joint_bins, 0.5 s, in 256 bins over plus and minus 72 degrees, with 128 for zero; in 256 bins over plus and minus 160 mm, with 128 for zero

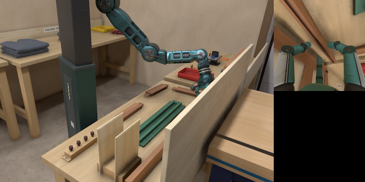R joints 49 38 60 -30 -78 -94, 439 -455 866, 31 -8 -95, 60 79 13, 55, tips 0 -36 152, 31 18 152, -31 18 152. Torso joints 701. Base. Camera -536 -1106 1422, 54 73 -43, 81 -58 3

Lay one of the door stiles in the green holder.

128 131 109 125 142 136 95 128 128 128 128 128 128 128 128 128 128 128 128 128
